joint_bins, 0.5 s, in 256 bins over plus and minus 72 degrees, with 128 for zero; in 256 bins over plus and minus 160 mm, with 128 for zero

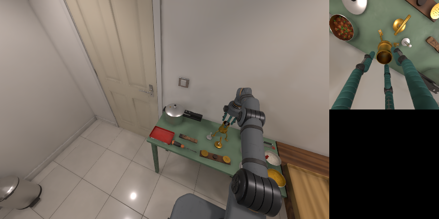R joints 6 -9 77 29 -24 82 -98, 759 9 168, 8 0 -100, -97 22 -8, 59. Torso joints 936. Base. Camera 14 201 922, 64 29 -71, 41 -91 0

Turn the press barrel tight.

129 126 127 130 129 126 128 75 128 128 128 128
